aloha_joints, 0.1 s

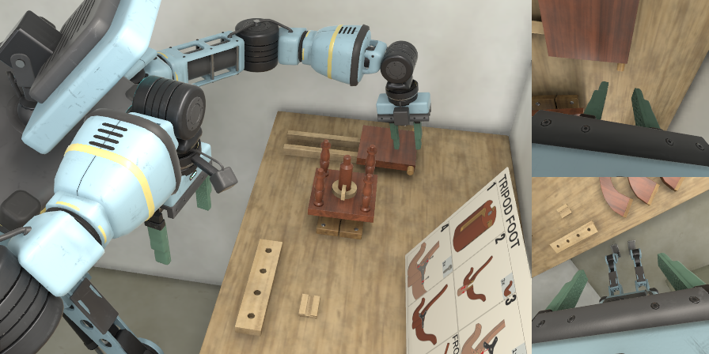R joints 146 21 -83 107 -58 98 -90, 363 -39 359, 0 0 -100, 0 -100 0, 110. L joints 106 68 -79 64 85 -78 92, 559 609 122, 21 2 -98, 97 11 21, 38. Torso joints 414. Base. Camera 745 -603 1018, -31 70 -64, 91 40 0
[1.852, 1.192, -1.378, 1.120, 1.492, -1.357, 1.608, 0.34, 2.547, 0.360, -1.449, 1.864, -1.009, 1.703, -1.568, 1.00, 0.414, 0.000, 0.000, 0.000]

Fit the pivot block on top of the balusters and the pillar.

[1.764, 1.171, -1.376, 1.074, 1.485, -1.232, 1.646, 0.34, 2.547, 0.360, -1.448, 1.865, -1.008, 1.704, -1.568, 1.00, 0.414, 0.000, 0.000, 0.000]
